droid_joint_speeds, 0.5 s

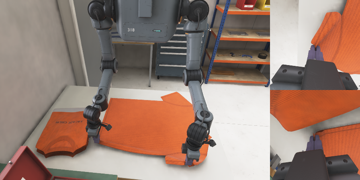R joints -7 -4 -2 87 20 -78 70, 383 -236 37, 2 0 -100, -100 -4 -2, 4. L joints 9 5 4 75 -33 -82 -61, 476 266 76, 2 0 -100, -100 -3 -2, 4. Torso joints 616. Base. Camera 1007 78 869, -80 -12 -58, -14 99 0

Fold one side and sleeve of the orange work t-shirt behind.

[-0.31, -0.10, 0.09, 0.41, -0.07, 0.21, -0.08, 1.00, -0.50, -0.19, 0.23, 0.94, -0.21, -0.15, 0.02, 1.00, 0.000, 0.000, 0.000, 0.000]
